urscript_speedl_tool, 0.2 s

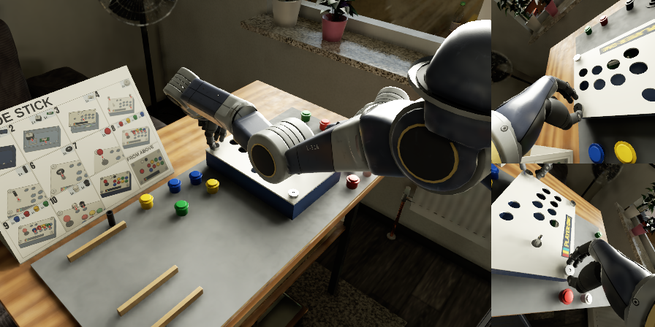R 236 635 824, 1 100 1, -47 0 88, 20, tips 9 30 123, 25 63 125, 6 67 125, -10 41 57, -22 41 51. L -69 629 889, -1 100 0, -37 0 -93, 25, tips 18 -29 123, 24 -69 125, 6 -69 125, -10 -40 64, -22 -40 57. Base. Camera 715, 1 62 78, 100 -2 0

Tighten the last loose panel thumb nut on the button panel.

speedl(in_tool([0.001, 0.002, 0.001, 0.00, 0.01, -1.58]), a=5) # right
rq_move(172) # right
set_thumb([0.015, -0.025, 0.005]) # right
set_index([-0.002, 0.035, 0.000]) # right
set_middle([0.000, 0.008, 0.000]) # right
set_ring([0.001, -0.005, 0.019]) # right
set_little([-0.003, -0.002, 0.011]) # right
speedl(in_tool([0.005, 0.001, 0.019, -0.02, 0.05, -1.59]), a=5) # left
rq_move(157) # left
set_thumb([-0.006, 0.011, 0.001]) # left
set_index([0.000, -0.005, -0.001]) # left
set_middle([0.000, 0.000, 0.000]) # left
set_ring([0.000, 0.000, 0.006]) # left
set_little([0.001, 0.001, 0.012]) # left
set_base([0.000, 0.000, 0.00])
